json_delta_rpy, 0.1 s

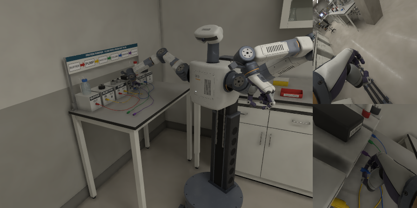R 136 -840 958, 9 -21 -97, -91 -41 0, 0, tips 18 36 105, 19 58 107, 6 44 63, -10 43 56, -22 42 51. L 303 438 1193, 9 -1 -100, 0 -100 1, 13, tips 17 -27 107, 18 -67 108, 7 -44 74, -10 -40 66, -21 -39 60. Base. Camera 1082 827 1546, -54 -76 -37, -80 60 -6

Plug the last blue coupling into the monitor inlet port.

{"right": {"position": {"x": 0.5, "y": -2.9, "z": 0.1}}}
